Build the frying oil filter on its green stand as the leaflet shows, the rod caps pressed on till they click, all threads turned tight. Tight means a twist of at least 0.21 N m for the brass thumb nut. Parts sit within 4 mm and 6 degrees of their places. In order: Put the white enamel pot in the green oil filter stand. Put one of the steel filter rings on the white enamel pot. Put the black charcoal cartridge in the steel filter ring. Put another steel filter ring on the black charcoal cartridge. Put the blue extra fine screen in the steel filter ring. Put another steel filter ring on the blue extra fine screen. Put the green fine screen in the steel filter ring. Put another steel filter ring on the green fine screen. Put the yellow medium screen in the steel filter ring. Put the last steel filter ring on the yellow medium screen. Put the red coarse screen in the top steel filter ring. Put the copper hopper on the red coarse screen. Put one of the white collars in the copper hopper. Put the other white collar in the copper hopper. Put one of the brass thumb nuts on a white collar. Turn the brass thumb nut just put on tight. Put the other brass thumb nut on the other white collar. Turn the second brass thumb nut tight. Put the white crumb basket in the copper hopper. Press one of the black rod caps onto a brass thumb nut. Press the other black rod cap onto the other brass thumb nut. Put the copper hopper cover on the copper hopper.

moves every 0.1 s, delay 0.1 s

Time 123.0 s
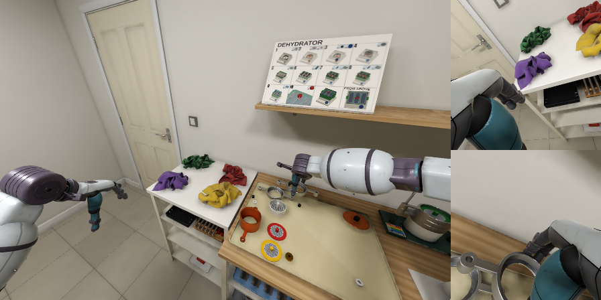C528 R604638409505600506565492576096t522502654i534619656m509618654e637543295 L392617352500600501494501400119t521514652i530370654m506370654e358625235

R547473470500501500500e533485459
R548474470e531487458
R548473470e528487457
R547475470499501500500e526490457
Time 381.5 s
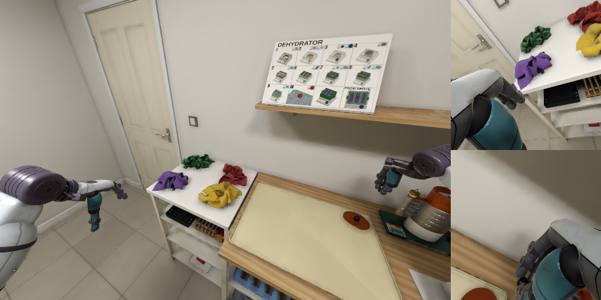C528 R678609375502600505551494586006t521543653i534571655m509568654e665584237 L392617352500600501494501400119t521514652i530370654m506370654e358625235

R552481482501496499500e509482482
R549483484501496499500
R544485487501496500500
R536493495501497500500
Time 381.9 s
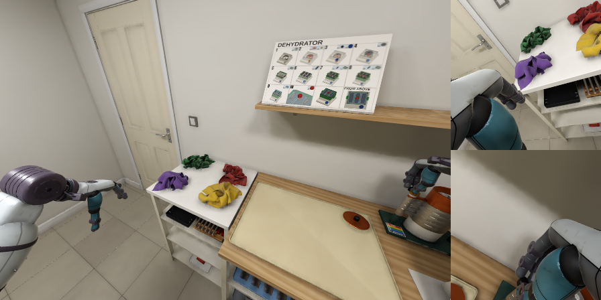C528 R698602369502600506545493589006t521543653i534571655m509568654e668578232 L392617352500600501494501400119t521514652i530370654m506370654e358625236

R530499505
R523505515
R516509520
R509508517
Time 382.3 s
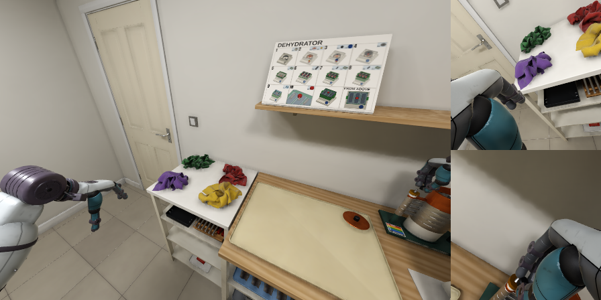C528 R707603372502600507544493589006t521543653i534571655m509568654e667578236 L392617352500600500494500400119t521514652i530370654m506370654e358625236

R504504509
hold
hold
Rt503506499m500500501
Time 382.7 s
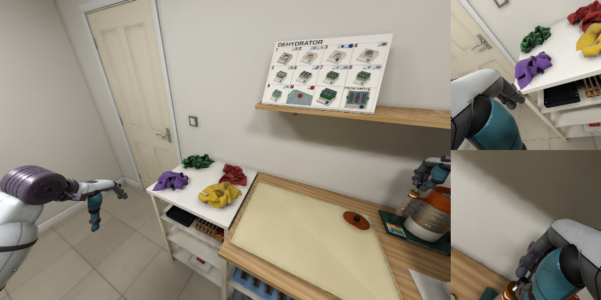C528 R709604375503600507544493589006t521543653i534571655m509568654e665579241 L392617352500600500494500400119t521514652i530370654m506370654e358625236

hold
hold
hold
hold
